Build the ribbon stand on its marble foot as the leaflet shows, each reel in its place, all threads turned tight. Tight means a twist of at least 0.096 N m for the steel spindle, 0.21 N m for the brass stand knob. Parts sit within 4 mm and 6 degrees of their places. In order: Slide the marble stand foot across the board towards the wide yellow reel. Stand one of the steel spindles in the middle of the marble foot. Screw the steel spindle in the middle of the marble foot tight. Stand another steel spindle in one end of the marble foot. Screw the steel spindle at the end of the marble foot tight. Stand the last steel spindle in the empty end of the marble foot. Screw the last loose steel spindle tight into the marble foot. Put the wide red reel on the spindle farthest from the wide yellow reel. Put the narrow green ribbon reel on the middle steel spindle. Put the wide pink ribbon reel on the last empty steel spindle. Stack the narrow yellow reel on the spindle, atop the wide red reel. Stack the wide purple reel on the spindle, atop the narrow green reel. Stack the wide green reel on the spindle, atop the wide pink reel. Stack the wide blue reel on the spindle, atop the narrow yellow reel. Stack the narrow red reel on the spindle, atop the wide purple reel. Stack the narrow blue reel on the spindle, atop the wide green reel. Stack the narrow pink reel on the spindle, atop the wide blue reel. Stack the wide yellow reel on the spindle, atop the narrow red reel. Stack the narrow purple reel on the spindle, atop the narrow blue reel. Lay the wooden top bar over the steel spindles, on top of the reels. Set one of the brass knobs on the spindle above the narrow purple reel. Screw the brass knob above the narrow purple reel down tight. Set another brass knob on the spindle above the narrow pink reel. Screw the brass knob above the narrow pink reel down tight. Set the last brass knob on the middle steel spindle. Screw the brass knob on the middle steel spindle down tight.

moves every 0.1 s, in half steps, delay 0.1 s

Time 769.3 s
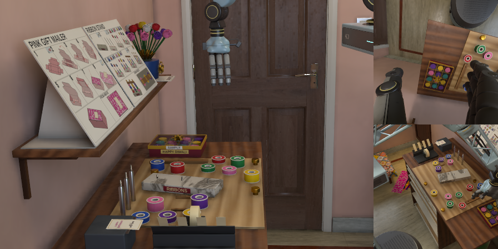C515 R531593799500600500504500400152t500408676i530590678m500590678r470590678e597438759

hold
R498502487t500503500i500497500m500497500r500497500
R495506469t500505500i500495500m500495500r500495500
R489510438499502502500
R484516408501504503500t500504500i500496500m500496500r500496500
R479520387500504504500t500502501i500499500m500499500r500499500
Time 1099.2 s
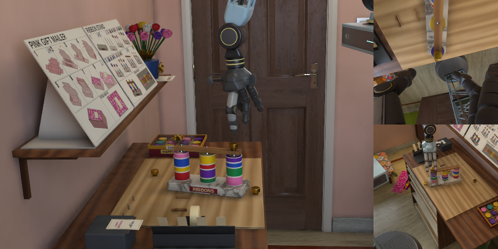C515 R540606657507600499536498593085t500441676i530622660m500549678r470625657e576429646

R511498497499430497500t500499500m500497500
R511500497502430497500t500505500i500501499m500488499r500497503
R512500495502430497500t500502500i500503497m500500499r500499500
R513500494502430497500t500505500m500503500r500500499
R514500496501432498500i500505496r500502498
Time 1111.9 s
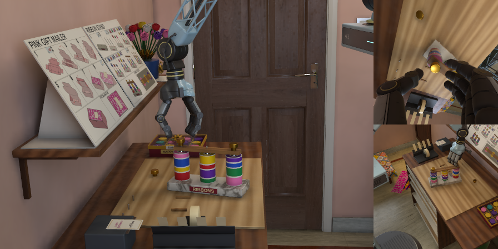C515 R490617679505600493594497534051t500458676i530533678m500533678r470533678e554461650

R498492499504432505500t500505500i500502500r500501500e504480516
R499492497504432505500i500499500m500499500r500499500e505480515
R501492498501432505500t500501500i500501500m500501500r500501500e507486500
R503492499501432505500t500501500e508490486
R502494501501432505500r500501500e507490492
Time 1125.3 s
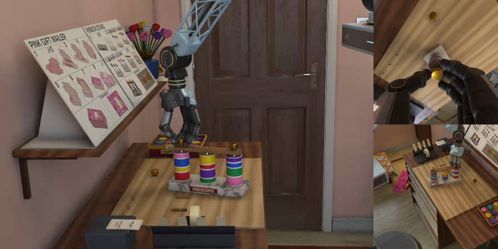C515 R489624679500600500589500546024t500478676i530518676m500526679r470518677e557475630

R501500503500588500500t500509497i500499500m500490497
R500500504500586500500r500498500
R501500503500586500500
R501500503500586500500
R501500503500586500500t500507498
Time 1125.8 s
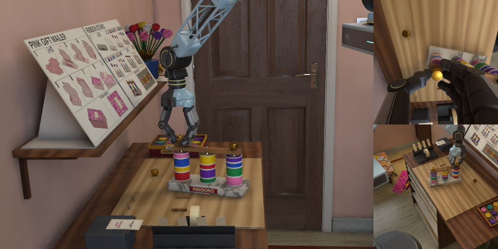C515 R489624680500600500595500467024t500478675i530517677m500526679r470517677e558481624

R502500501500586500500r500501500
R503500502500586500500t500506498m500490497
R503500502500586500500
R502500501500586500500
R502500501500586500500t500506498
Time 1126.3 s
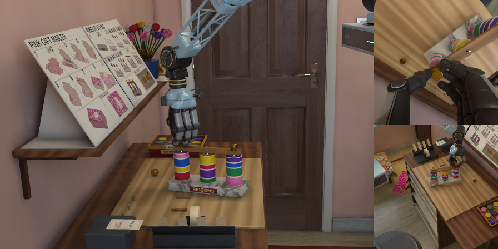C515 R490624680500600500543500410024t500478675i530517677m500526679r470517677e559486619

R502500501500586500500
R502500501500586500500
R502500501501586498500
R503500499500586500500
R503500499500586500500
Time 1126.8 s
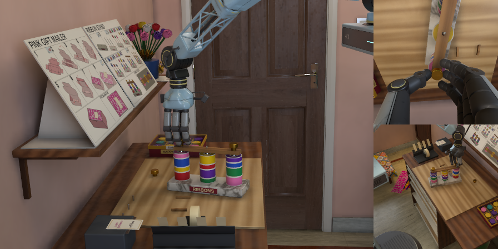C515 R490624680500600500466500406024t500478675i530517677m500526679r470517677e561490616

R503500499500584500500
R500500500500584500500e506520485
R500500500500584500500
R501500498500582500500
R500500500500582500500
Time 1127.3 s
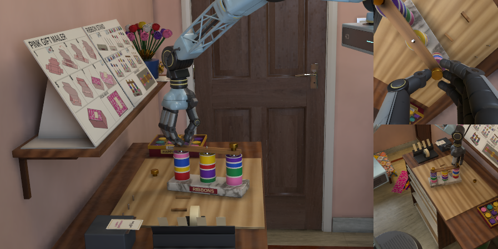C515 R491624680500600500409500458024t500478675i530517677m500526679r470517677e562494612

R500498500500582500500
R500500500500582500500e502518492
R500500500500582500500e506532485
R500500500500572500500
R500500500500556500500
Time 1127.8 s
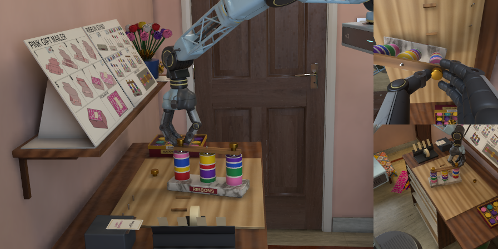C515 R490624679500600500405500531024t500478675i530517677m500526679r470517677e564499609

R500500500500532500500
R499498502500512500500
hold
hold
Rt500504499m500493498
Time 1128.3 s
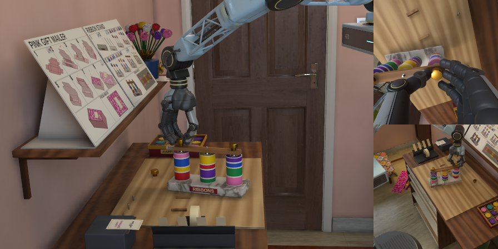C515 R490624679500600500417500556024t500478676i530517677m500526679r470517677e564500609

Rt500502499m500498499
R502498501500498500500t500499500m500501500
R502498501500492500500i500501500r500501500
R502498501500480500500t500499500i500502500m500501500r500502500
R501498503500464500500m500501500r500502500
R501500503500442500500t500497500i500504500m500503500r500504500e487456527
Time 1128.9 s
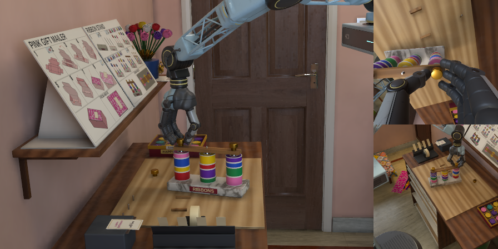C515 R491624680500600500412500547028t500476676i530518677m500527679r470518677e564499609

R499500502500424500500t500493500i500508501m500506500r500508501e484440537
R499498502500416500500t500490500i500511501m500507499r500511501
R502500501501416498500i500510501m500504499r500509501
R500500500500416500500m500501500r500506501
R501500503500414500500m500499500
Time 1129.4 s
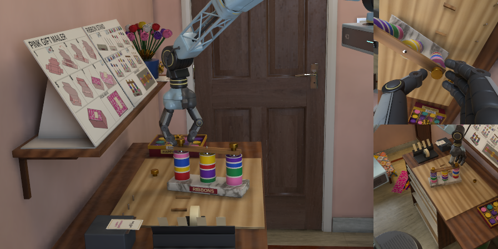C515 R490624680500600500402500478043t500467676i530530678m500534678r470529678e562490614

R499500506500414500500m500498500r500502500
R499500502500416500500
R498500499500416500500
R499500502500416500500
R498500503500414500500
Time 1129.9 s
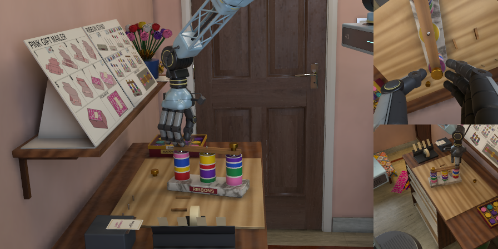C515 R490624680500600500447500415043t500466676i530531678m500532678r470532678e560486618

R499500502500414500500
R498498499500414500500
R498500499500414500500
R497500501500412500500
R497500501500412500500
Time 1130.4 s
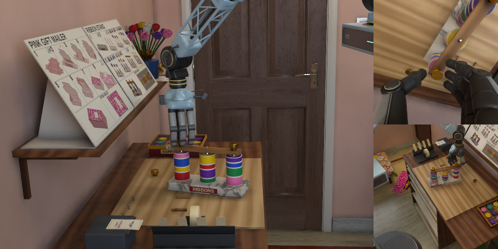C515 R490624681500600500523500403043t500466676i530531678m500532678r470532678e558481623

R498498499500412500500
R498498499500412500500e496470528
R499498497500412500500
R498500499500412500500
R501500498500410500500
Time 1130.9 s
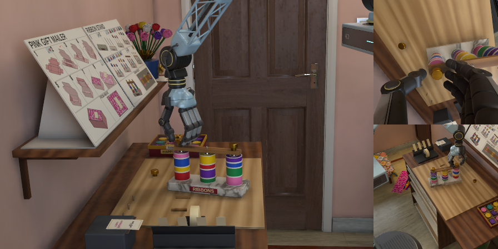C515 R489624680501600500587499451043t500466676i530532678m500532678r470532678e557475630

R499498497499408502500
R501500498500408500500
R501500498500408500500
R501500498500406500500
R501498498500404500500
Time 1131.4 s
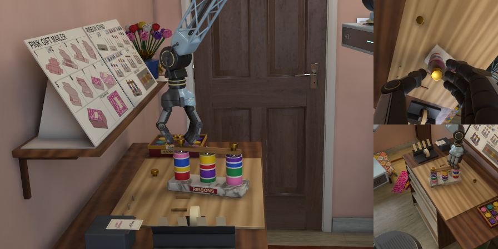C515 R489624679500600500594500533043t500466676i530532678m500532678r470532678e555469638

R501498498500404500500e496472548
R503500499500402500500
R503500499500400500500
R503498499500398500500
R503498499498406499500
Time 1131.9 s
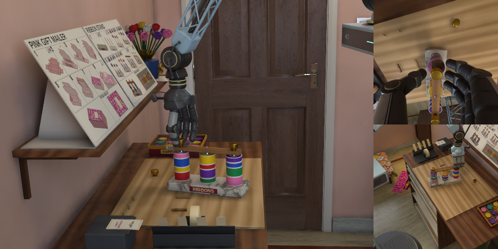C515 R490624679500600501532499595043t500466676i530532678m500532678r470532678e553463650

R502500501498424499500e498492520
R500500500500448500500e500502496
R502500497500474500500
hold
hold
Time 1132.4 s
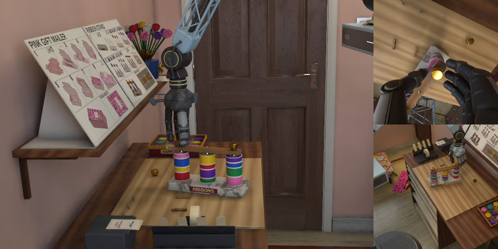C515 R490624679500600500481500598043t500466676i530532678m500532678r470532678e553461654

hold
hold
Rt500501500m500499500r500499500
Rt500505500i500496500m500495500r500496500
Rt500508500i500493500m500492500r500492500
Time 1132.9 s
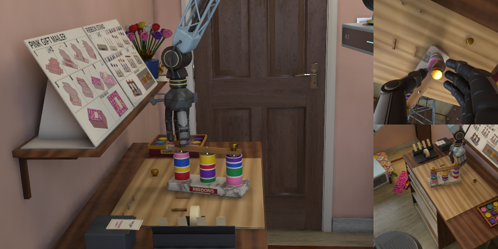C515 R490624679500600500482500598042t500466676i530531678m500532678r470532678e553461655

Rt500511500i500490500m500490500r500490500
R500500500t500502500i500499500m500499500r500499500
Rt500507497i500498499m500497498r500498499
Rt500512495i500496498m500493497r500495498
Rt500519492i500491497m500489496r500491497
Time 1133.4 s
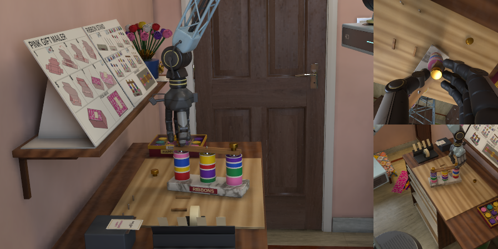C515 R490624679500600500482500598026t500476675i530524677m500525678r470524677e553461655

R500500500500502500500t500516494
R499498502500518500500t500516494i500493498m500486496r500493498
R499498502500540500500m500484496
R497500501500566500500i500497500
R497500501500588500500t500514495r500499500
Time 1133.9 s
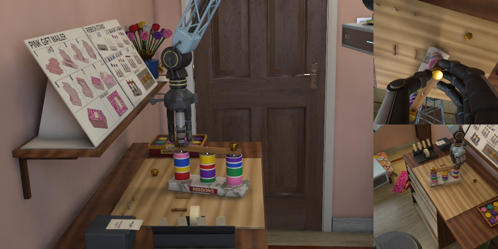C515 R490624679500600500501500600023t500480674i530514674m500526678r470514674e553462652

R498500503500598500500t500513496
R498500503500598500500t500512496m500484496r500500501
R498500503500596500500t500511496i500501501m500485496r500501501
R498502503500594500500t500510496
R501502503500592500500t500508497i500502501m500487497r500502501
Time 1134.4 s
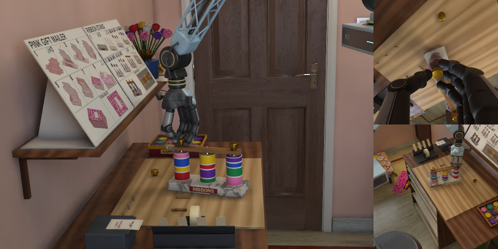C515 R489624679501600500578499563023t500480674i530514675m500526678r470514675e555468640

R501502503500592500500t500507498i500502501m500489498e509530452
R501502503500592500500t500506498i500502501m500487497r500502501
R501502503500590500500i500502501m500488497r500502501
R501502503500590500500i500501500r500501500
R501502503500588500500t500506498m500489497
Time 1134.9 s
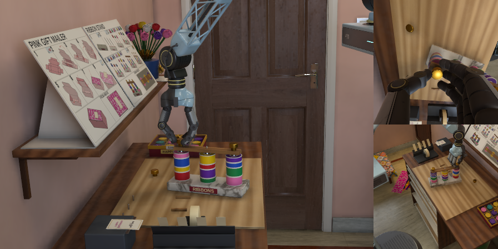C515 R489624680501600500599499483023t500479675i530516677m500526679r470516676e556475630

R501502503502588501500
R501502503500588500500m500488497
R503502502500588500500
R503502502500588500500
R502502501500588500500
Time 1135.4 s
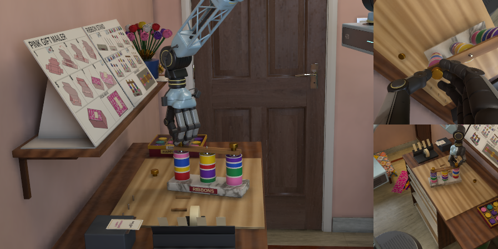C515 R489624680500600500556500417023t500479675i530517676m500526679r470516676e558481623

R502502501500586500500
R503502502500584500500
R502502501500584500500
R502502501500584500500
R502502501501584498500
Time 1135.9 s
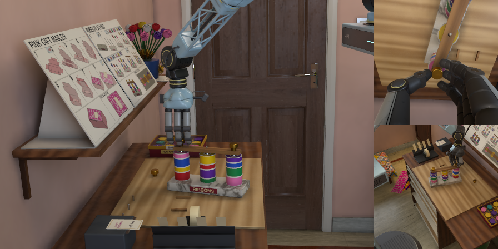C515 R490624680500600500480500402023t500479675i530517676m500526679r470516676e560486619

R502502501500584500500
R503502499500584500500
R503502499500586500500
R503502499500586500500
R501502498500584500500
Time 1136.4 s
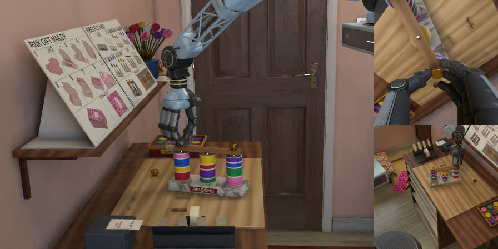C515 R490624680500600500417500445023t500479675i530517676m500526679r470516676e561490615

R501502498500584500500
R500502500501584498500
R500502500501584498500e510534478
R501502498500584500500e513560469
R501502498500576500500e514554471
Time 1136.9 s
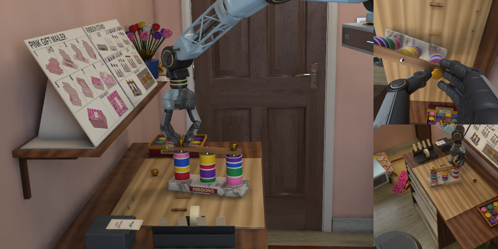C515 R490624680500600500402500519023t500479675i530517676m500525679r470516676e563495611

R500502500500564500500
R502502501500540500500
R502502501500516500500
hold
hold
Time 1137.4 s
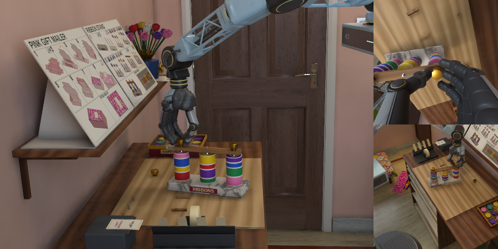C515 R491624679500600501417500555023t500479675i530517676m500525679r470516676e565502607

Rt500504499m500492498
R502500501t500501500m500498500
R502500501498498499500t500499500m500501500
R501500503498492499500i500501500r500501500
R501500503500480500500t500499500i500502500m500501500r500502500
R502500501500464500500t500499500
R500500500500442500500t500496500i500504500m500504500r500504500e501504498
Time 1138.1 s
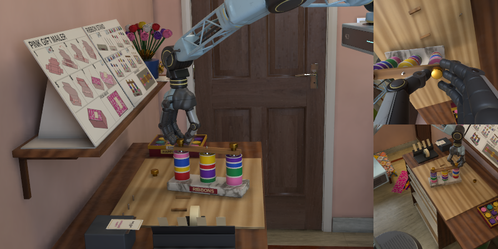C515 R491624680500600500413500550027t500477675i530517676m500527679r470517676e565502608

R499500502500426500500t500492500i500510501m500507499r500510501e494484510
R501502503500418500500t500490500i500512501m500507499r500512501e485446531
R498498503500418500500i500510501m500503499r500510501e487440531
R498498503500418500500m500499500r500506501
R500500500500416500500m500498500
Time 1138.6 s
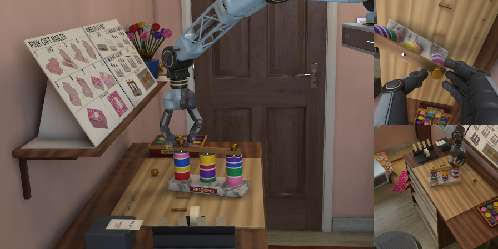C515 R491624680500600500401500487043t500468676i530529677m500534678r470529677e562494612

R498500499500416500500
R498498503500418500500
R498500503500418500500
R499502502500416500500
R498500499500414500500
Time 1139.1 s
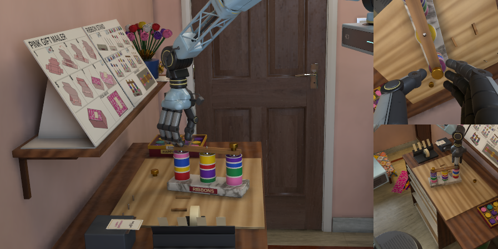C515 R490624681500600500438500422043t500466676i530531677m500532678r470531678e561490616

R498498499500414500500
R497498501500414500500
R497500501500414500500
R497502501500414500500
R497500501500414500500
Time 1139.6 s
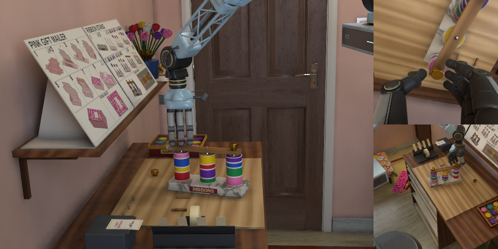C515 R490624680501600500513500401043t500466676i530531677m500532678r470531678e559485620

R500498500500414500500
R500498500500414500500
R499500497500414500500
R498500499500414500500
R498500499500414500500
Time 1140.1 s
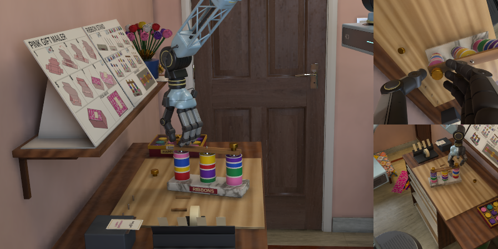C515 R489624680501600500580500440043t500466676i530531677m500532678r470531678e558480625

R498498499500414500500
R500498496500412500500
R501500498500410500500
R501500498500410500500
R501498498500410500500
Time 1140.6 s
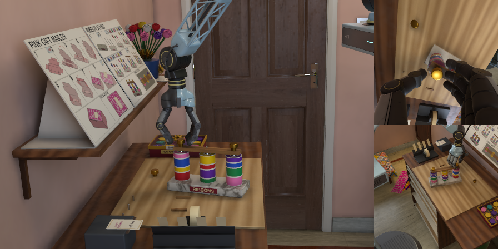C515 R489624680501600501599499517043t500466676i530531677m500532678r470531678e556474631

R503500499500408500500
R501500498498408499500
R503500499500408500500
R503500499500406500500
R503498499500408500500
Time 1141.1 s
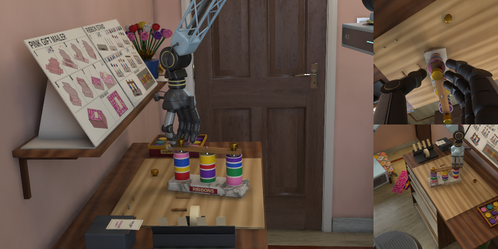C515 R489624679500600500553499585043t500466676i530531677m500532678r470531678e555468640

R502498501500422500500
R500498500498442499500
R500498500498468499500
R501500498500488500500
hold
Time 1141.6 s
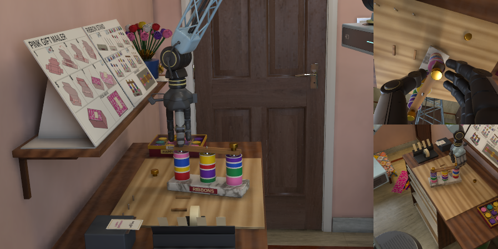C515 R490624679500600500494500600043t500466676i530531677m500532678r470531678e554463648

hold
Rt500501500i500499501m500498500r500499500
Rt500505500i500496501m500494500r500495500
Rt500508500i500492500m500491500r500492500
Rt500510500i500490500m500490500r500490500
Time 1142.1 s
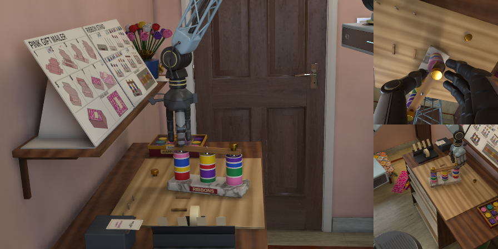C515 R490624679500600500493500600040t500467676i530530678m500530678r470530678e554463648

Rt500504500i500495500m500495500r500496500
Rt500504500i500495500m500501499r500495500
Rt500501500i500499500m500497499r500499500
Rt500507498i500497499m500494498r500497499
Rt500513495i500494497m500489497r500495498
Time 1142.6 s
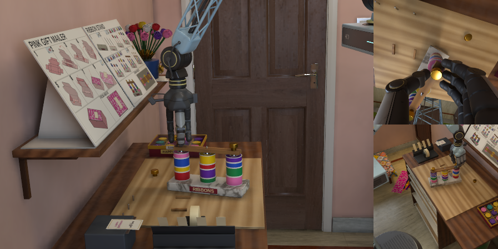C515 R490624679500600500493500600027t500475676i530521678m500526678r470521678e554463648

Rt500515494i500492497m500488497r500493498
R500500500500504500500t500513495i500495498
R499500502500522500500i500497500m500487497
R499500502500546500500t500511496
R499500502500570500500t500510497
